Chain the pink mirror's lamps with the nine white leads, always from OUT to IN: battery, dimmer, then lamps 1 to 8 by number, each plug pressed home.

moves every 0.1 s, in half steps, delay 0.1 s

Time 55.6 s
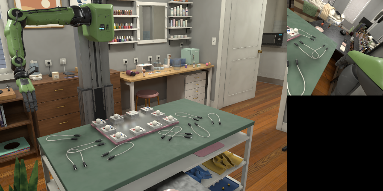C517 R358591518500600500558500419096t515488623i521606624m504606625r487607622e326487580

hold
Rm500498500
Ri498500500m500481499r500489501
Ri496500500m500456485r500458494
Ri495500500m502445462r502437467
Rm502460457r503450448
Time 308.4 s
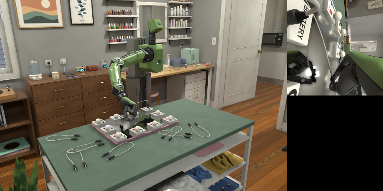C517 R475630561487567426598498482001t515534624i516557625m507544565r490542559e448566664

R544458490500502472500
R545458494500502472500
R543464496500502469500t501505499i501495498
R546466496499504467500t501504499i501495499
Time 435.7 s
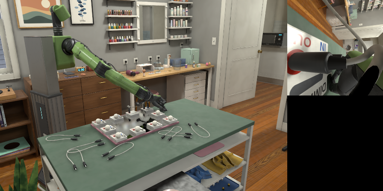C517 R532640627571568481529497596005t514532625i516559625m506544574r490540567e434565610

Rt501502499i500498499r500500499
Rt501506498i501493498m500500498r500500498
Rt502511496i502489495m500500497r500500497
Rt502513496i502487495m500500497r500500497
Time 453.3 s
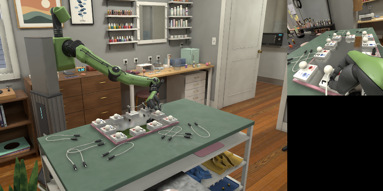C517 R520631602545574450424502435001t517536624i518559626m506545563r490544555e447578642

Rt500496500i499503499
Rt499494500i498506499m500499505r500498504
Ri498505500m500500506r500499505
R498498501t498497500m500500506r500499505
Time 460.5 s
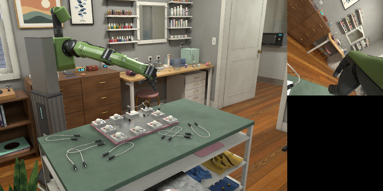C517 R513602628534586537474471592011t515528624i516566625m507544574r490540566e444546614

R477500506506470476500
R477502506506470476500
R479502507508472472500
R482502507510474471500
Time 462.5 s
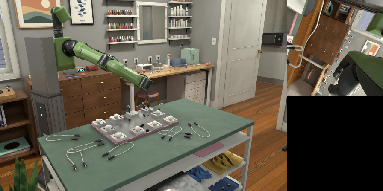C517 R499602636547527584412510546011t515528624i516566625m507544574r490540566e439554610

R500474500e500474500
R500460500e500460500
R498448501e501454502
R498442501e503448503
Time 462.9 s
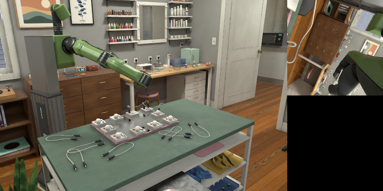C517 R499596636547527584412510546011t515528624i516566625m507544574r490540566e439550610

R498444501e501450502
R498450501e500452500
R498452501e500452500
R497450503e500452500
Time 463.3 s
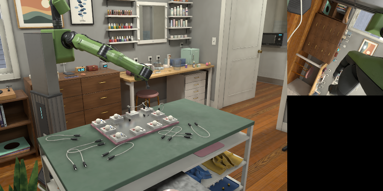C517 R499585636546527584411509545011t515528624i516566625m507544574r490540566e440539610

R497450503e500452500
R498452501e500452500
R497454500e500454500
R497452500e500452500
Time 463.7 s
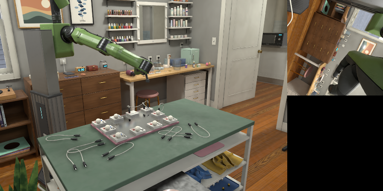C517 R499575636546527584411509545011t515528624i516566625m507544574r490540566e440529611

R498454501e500454500
R498464501e499456498
R498480501e497472497
hold
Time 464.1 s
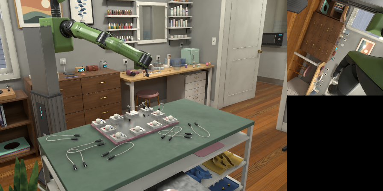C517 R499567636547527584412510546011t515528624i516566625m507544574r490540566e440520610

hold
hold
hold
hold
B497500500
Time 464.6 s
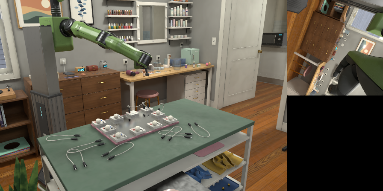C517 R499567636547527584412510546011t515528624i516566625m507544574r490540566e439519610

B488500499
B474500498
B459500498
B448500497
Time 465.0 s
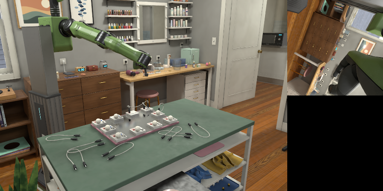C517 R497567634547528584412509546011t515528624i516566625m507544574r490540566e436519606

B440500496
B436500495
B436500496
B441500496
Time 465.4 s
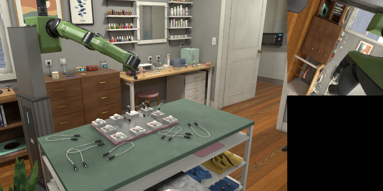C517 R481567613548527584412510547011t515528624i516566625m507544574r490540566e421519587

B449500497
B461500497
R502500506 B475500498
B490500498
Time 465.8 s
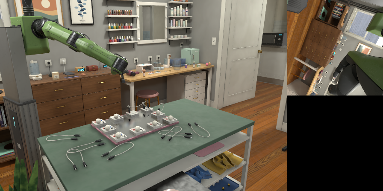C517 R466566594548527583413510548011t515528624i516566625m507544574r490540566e407519570

B498500491
B501500476
R500500500 B501500457
R494498489 B501500442
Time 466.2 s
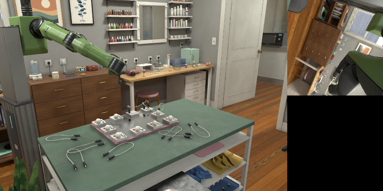C517 R464567589551528582414509550011t515528624i516566625m507544574r490540566e403519565

B500500433
B500500429
B500500430
B500500435
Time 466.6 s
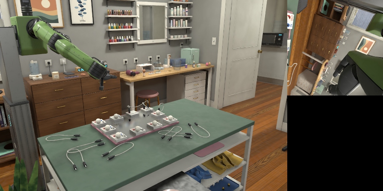C517 R452567559565527571424509565011t515528624i516566625m507544574r490540566e388519548

B500500445
B500500460
R501500502 B500500478
R504500505
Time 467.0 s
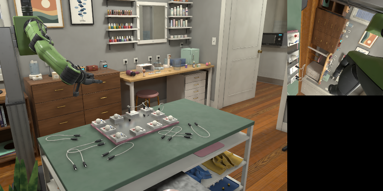C517 R437567536575527560436509576011t515528624i516566625m507544574r490540566e372519535

R505500506
hold
hold
hold
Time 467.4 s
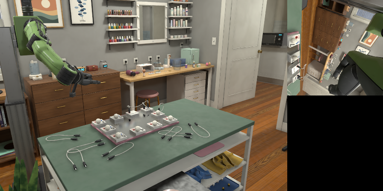C517 R436567535576527559437510577011t515528624i516566625m507544574r490540566e371519534

R476536496504506507500
R452572496506512516500
R440594493507518521500
R442594493507522518500
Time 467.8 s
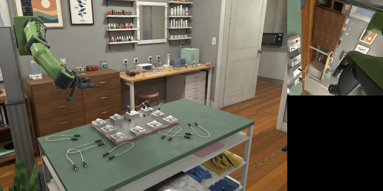C517 R432574534577530557440505580011t515528624i516566625m507544574r490540566e368522533

R444596495507526518500
R445596499507528518500
R447594502507528518500
R449596504505530519500
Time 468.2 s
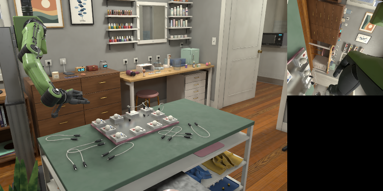C517 R420594533581537545454493589011t515528624i516566625m507544574r490540566e358532533

R451598504504532520500
R453596506503532519500
R457592507503532519500
R461584506501530517500
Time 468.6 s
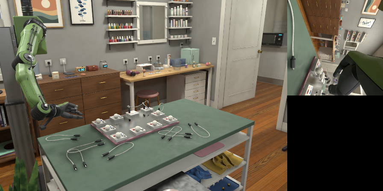C517 R410614533584547528476485596011t515528624i516566625m507544574r490540566e347542536

R471564506499524514500
R481544503499516511500
R490520500
R497506500
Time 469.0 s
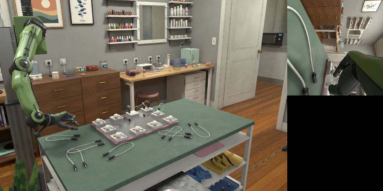C517 R404628534582555514495483598011t515528624i516566625m507544574r490540566e341548539

R500500500
hold
R498504501499502498500t500503500i500497500
R497532503494510499500
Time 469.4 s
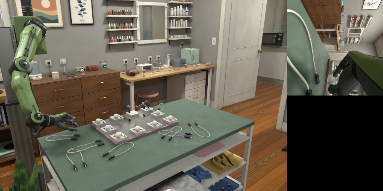C517 R404629534582556513496483599011t515529624i516566625m507544574r490540566e341549539

R494560505488520502500i500496500
R495560504488520502500t500502499i500497499
R498544501492516499500t500500501i500499500
R500522500496508501500t500502500i500498500
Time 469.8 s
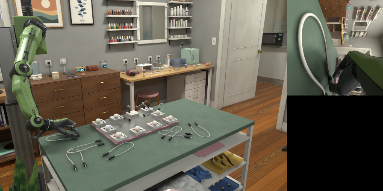C517 R403639534583556500508490599005t515532623i516562625m507543574r490540566e338554543

Rt501506499i501494499m500500498r500500498
Rt504511497i502488497m500500497r500500497
Ri502489497m500500497r500500497
R499504498t503508498i502489497m500500497r500500497
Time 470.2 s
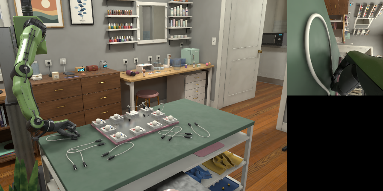C517 R403640534583556497510491599000t513537623i516560625m507544571r490540563e338556544

Rm500500497r500500497
Rt503508498i502489496m500500497r500500497
Ri502488496m500500497r500500497
Rm500500497r500501497
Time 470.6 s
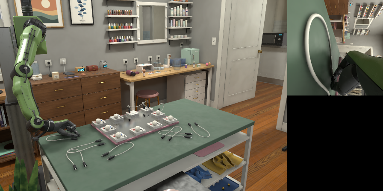C517 R403640534583556497510491599000t513537623i516559625m507544568r490540560e338556544

hold
Rm500500497r500501498
hold
hold
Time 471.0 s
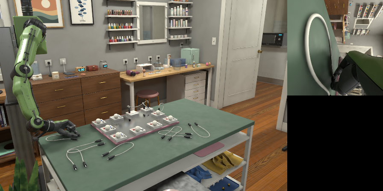C517 R403640534583556497510491599000t513537623i516559625m507544564r490541557e338556544

Rm499501499r500502499
R500498497
R499490496501496502500
R499480496503492500500
R500468497507488499500t501508498i501491497
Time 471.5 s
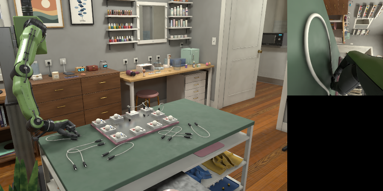C517 R403640534582557498509490599000t514537623i516558625m506545563r490543556e338555544

R500466500507490499500t500504499i501495499
R500474500504492499500t500503499i501497499m500500501r500499501
R500486500502494499500m500500502r500499502
R500494500
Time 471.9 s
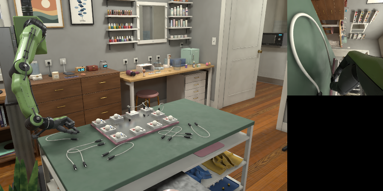C517 R403634533583556506502486599001t514536624i516558625m506545563r490543556e339552541

Rt500505499i500496499m500500502r500499502
hold
hold
R498496501
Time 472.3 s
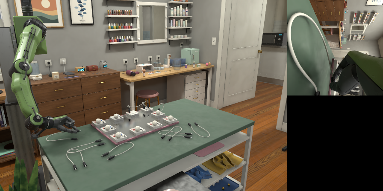C517 R403633533583556507501486599001t514536624i516559625m506545565r490542558e339551541

R500490500e500490500
R500484500e500482500
R500486503e500486500
hold
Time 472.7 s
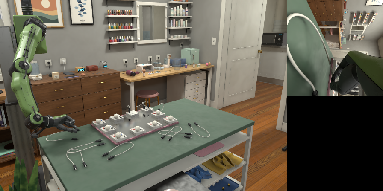C517 R403632533583556507501486599001t514536624i516559625m506545565r490542558e339550541

hold
hold
R502496499503500503500
R503492497507500505500
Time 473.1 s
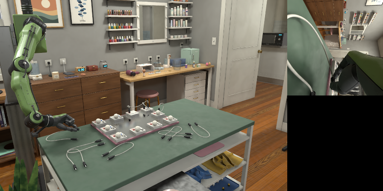C517 R403631534583556507501486599001t514536624i516559625m506545565r490542558e339549541

R502486496509500508500
R503482495510500510500
R505478493513500513500
R505476493516502516500t499504499i501494499
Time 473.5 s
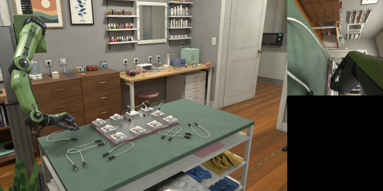C517 R403629533580559510502481598001t514536624i516559625m506545565r490542558e340547540

R505472493518502519500
R508466494521502522500
R508460494525502526500
R509456492524502529500t501506498
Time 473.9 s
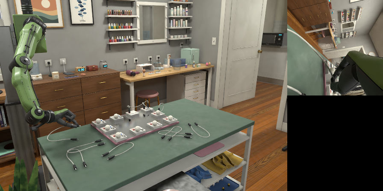C517 R404623532572567517506469595001t512536624i516558626m506545565r490542558e343544538

R508454491524502532500
R508454491522502533500
R508454494522502533500
R509456492521504535500
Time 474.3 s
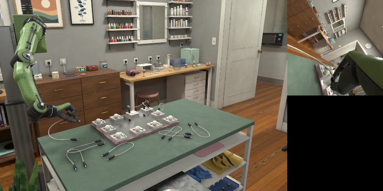C517 R405615530556578529516455588000t513536624i516558626m506545565r490542558e348538535

R509456492518506534500
R509456492518506534500
R508456494517506536500
R508456494517506536500
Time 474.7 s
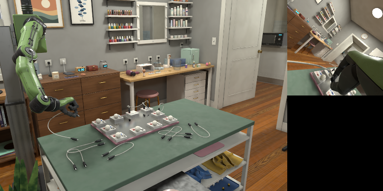C517 R406606529537584539531449581000t512536624i516558626m506545565r490542558e352533533

R509458492515508537500
R509458492513508538500
R509458492512508537500
R509458492512510537500
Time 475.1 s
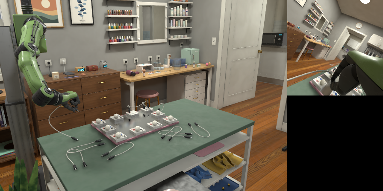C517 R407597528516587547548451573000t512536624i516558626m506545565r490542558e357528532

R508460494512510537500
R508460494511510538500
R509460492508512538500
R509460492508512538500
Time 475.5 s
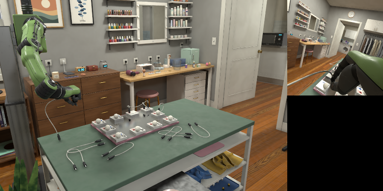C517 R408589526497584554565461565000t512536624i516558626m506545565r490542558e361523532

R508460494508512538500
R508460494508514538500
R508462494505514537500
R508462494505514537500
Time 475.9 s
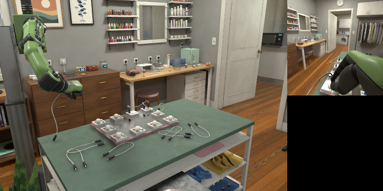C517 R409581525480578559579477557000t512536624i516558626m506545565r490542558e364518532

R508462494505514537500
R508462494504516536500
R509464495504516536500
R509464495504516536500
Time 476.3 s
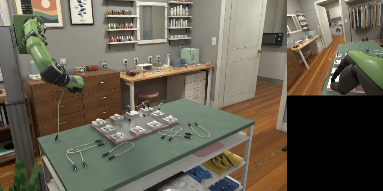C517 R410572523467569564588497547000t512536624i516558626m506545565r490542558e368514532

R509464495502518537500t502505499
R509462495502518537500
R509462495501518536500
R509462495500518534500
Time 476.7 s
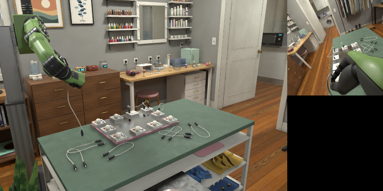C517 R412565522459558570591520536001t513536624i516558626m506545565r490542558e371511533

R509462495500518534500
R512462495499516530500
R518466500496514524500
R527470504497512518500
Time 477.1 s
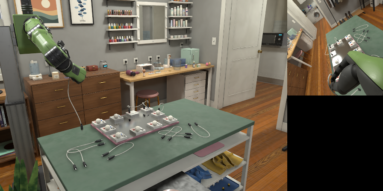C517 R414556521456548576588541525001t513536624i516558626m506545565r490542558e374508534

R536472506493510511500
R540476508494506505500
R528486508496504501500e514490507
R511494504
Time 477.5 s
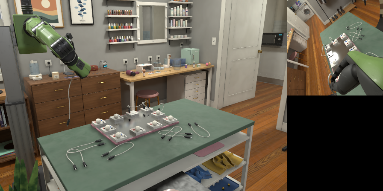C517 R421551522457547577585550517001t513536624i516558626m506545565r490542558e379505536

hold
hold
hold
hold
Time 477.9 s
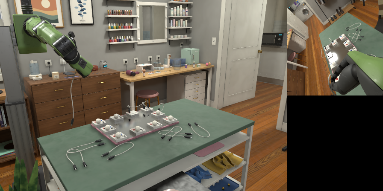C517 R422550523458547577585550516001t513536624i516558626m506545565r490542558e379504536

hold
hold
hold
hold
